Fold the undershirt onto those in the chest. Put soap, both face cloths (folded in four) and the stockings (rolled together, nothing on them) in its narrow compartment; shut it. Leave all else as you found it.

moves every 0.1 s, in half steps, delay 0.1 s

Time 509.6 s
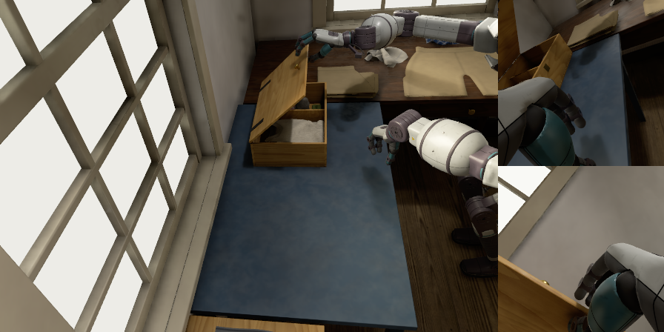C542 R534705634424564510437423509027t522533653i529582654m506582655e659722715 L598766539500600500535500406051t521477653i530406654m505407654e665695419

R536538496
R534540497
R534538497t500504499e520514514
R534540495
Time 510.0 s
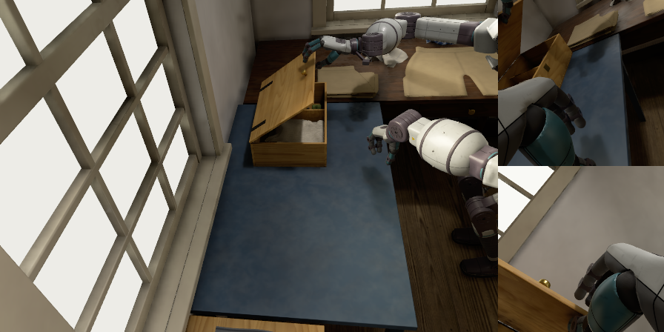C542 R542714633424564510437423509027t522534654i529582654m506582655e664727719 L598766539500600500535500406051t521477653i530406654m505407654e665696419

R532540495
R530546495
R526548496
R526546496t500503499e516518509
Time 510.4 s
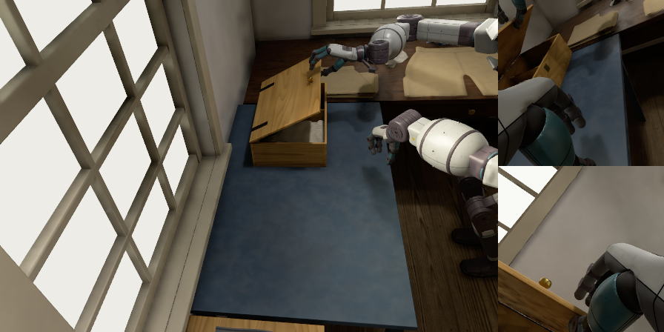C542 R547721632424564510437423509026t521535653i529582654m506582655e666730720 L598766539500600500535500406051t521477653i530406654m505407654e665695419

R524546497e516516509
R524546497e516518507
R522550497e515524505
R520550498e515524505
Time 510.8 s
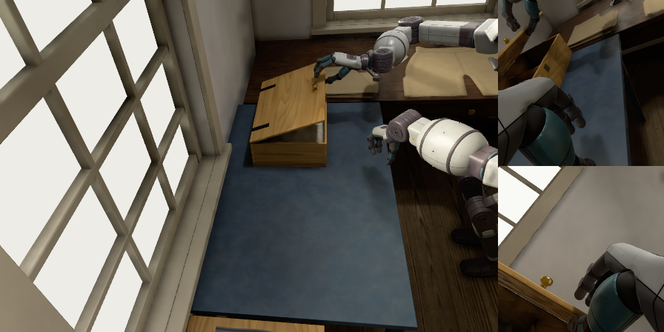C542 R552731631424564511437423509026t521535653i529582654m506582655e670734722 L598766539500600500535500406051t521477653i530406654m505407654e665695419

R516548498t500502500e513522503
R512542499e511518502
R510538498
R508532498
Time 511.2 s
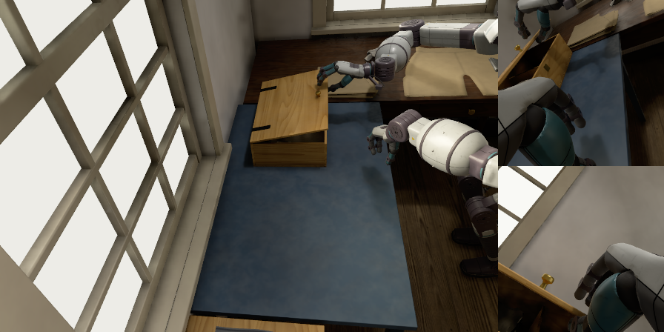C542 R555740631424564511437423509027t521534654i529582654m506582655e672739722 L598766539500600500535500406051t521477653i530406654m505407654e665695419

R506526499
R506522499t500503499
R504516499
R502512500
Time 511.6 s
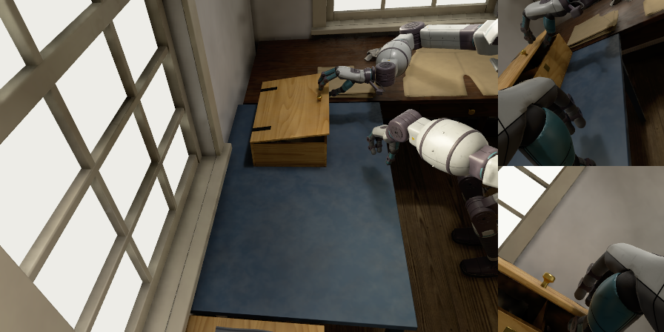C542 R556746631424564511437423509027t521534653i529582654m506582655e674742722 L598766539500600500535500406051t521477653i530406654m505407654e665695419

hold
hold
R502498500
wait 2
R504504499
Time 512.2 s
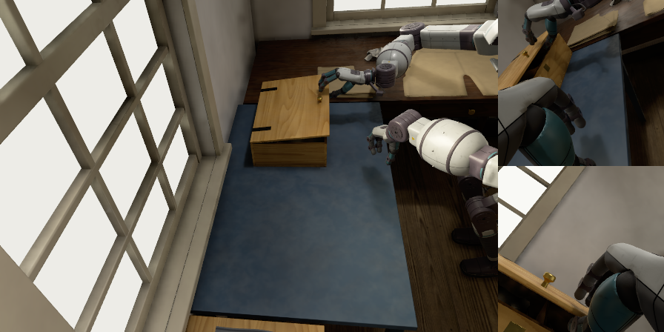C542 R556747631424564511437423509027t521534653i529582654m506582655e674743722 L598766539500600500535500406051t521477653i530406654m505407654e665695419

R506510501
R508516500
R506514499e503500503
R506516499
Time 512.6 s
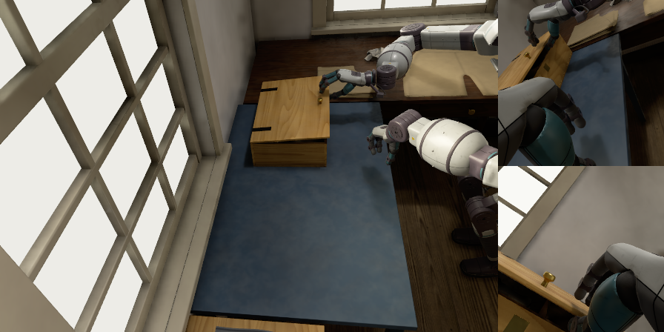C542 R557750631424564511437423509027t521534653i529582654m506582655e675744722 L598766539500600500535500406051t521477653i530406654m505407654e665695419

R506514499
R506516499
R504514499
R504514499
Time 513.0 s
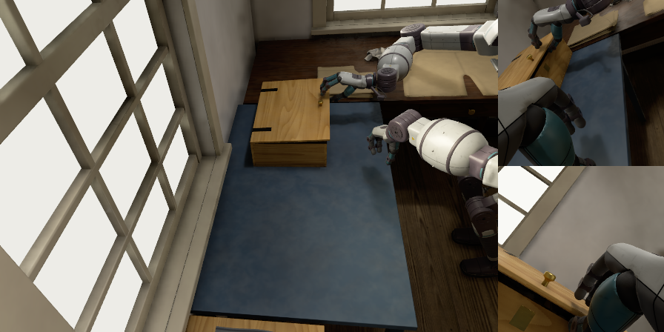C542 R558753630424564511437423509027t521534653i529582654m506582655e676745722 L598766539500600500535500406051t521477653i530406654m505407654e665695419

R504512499
R502510500
R500508500
R500508500
